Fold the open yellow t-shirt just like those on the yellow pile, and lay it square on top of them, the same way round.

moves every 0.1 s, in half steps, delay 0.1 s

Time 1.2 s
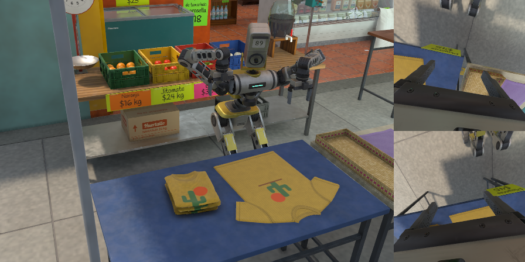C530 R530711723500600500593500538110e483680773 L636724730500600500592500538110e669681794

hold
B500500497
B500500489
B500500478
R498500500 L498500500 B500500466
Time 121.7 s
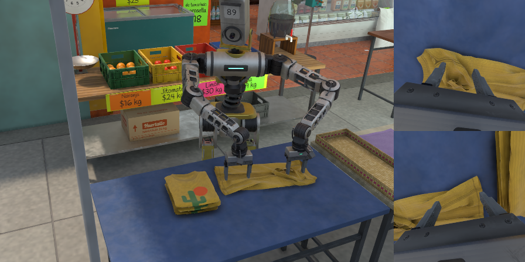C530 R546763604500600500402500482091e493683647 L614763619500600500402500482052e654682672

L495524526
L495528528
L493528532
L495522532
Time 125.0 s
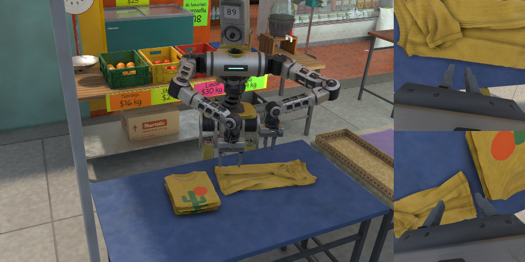C530 R535746608499600495400499496066e474670648 L584751653500600500400500497028e651680669

R462454515496516502494e456464513 L428450500500514500500
R460460517496516502500e462462513 L428454500500514500500
R460462517496514500496 L428458500500514500505
R460466517496514500500 L426460504500514500500
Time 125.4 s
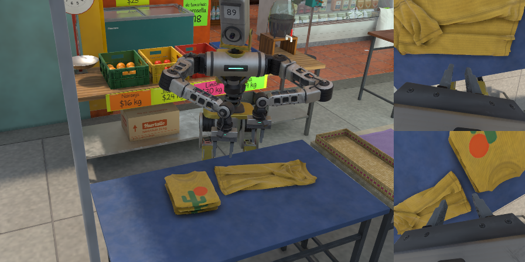C530 R527737611498600492400498506060e468664650 L570742653500600500400500506028e641678661

R460468517496514502497 L424462508500516500500e429478464
R462470515496516502500 L424462512500516500500
R462472515496516500496 L422464516500514500504
R460474515496514500500 L421466520500514500500
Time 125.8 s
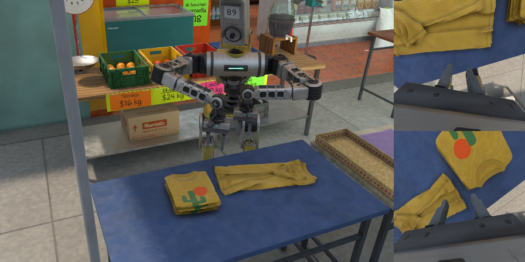C530 R518729615496599488402499519049e457658655 L552732655501600500402501519037e622673651

R460476517496514500497 L419468524500514502503
R462478517496514500500 L419470528500514502500
R462480515496514500497 L419474530500514500500
R466484513498512502500 L427478528500514500500
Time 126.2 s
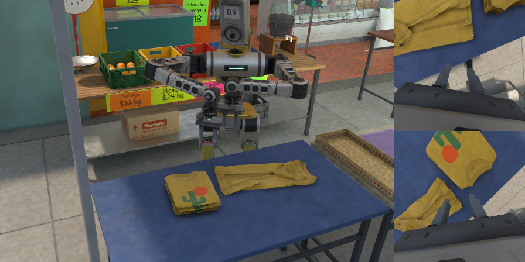C530 R511725618495599486404500528046e450656659 L537726660500600500404500527040e608670649

R472488513498510502500 L439482526500512500500
R480494509498508500500 L455488519500508502500
R486496506498506500500 L468492513500506502503
R492498502 L482496507
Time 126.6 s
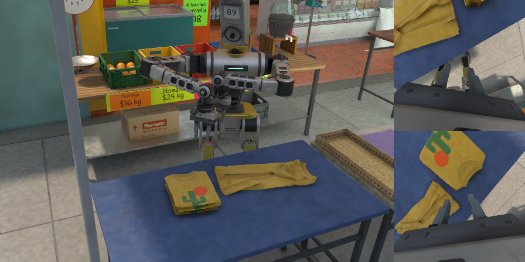C530 R504722621494599484407500536043e445655663 L523722665500600500407500536040e592668649

hold
hold
hold
hold
hold
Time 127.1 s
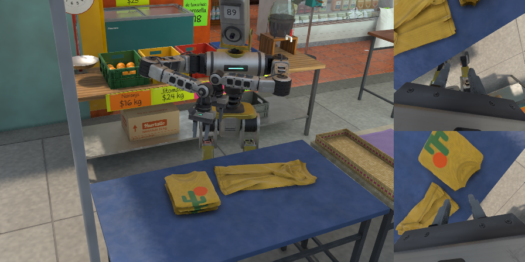C530 R503722621493598484407500536043e444655663 L521722666500600500407500537043e591668649

B496500500
B484500500
B467500500
B454500500
B449500499
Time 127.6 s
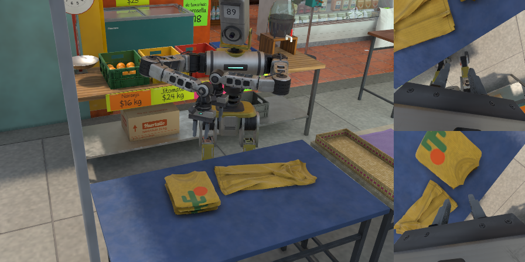C530 R503722627493599484407499536043e444655670 L521722671500600500407500537043e591668656

B453500499
L500502498 B464500500
B481500500
B496500497
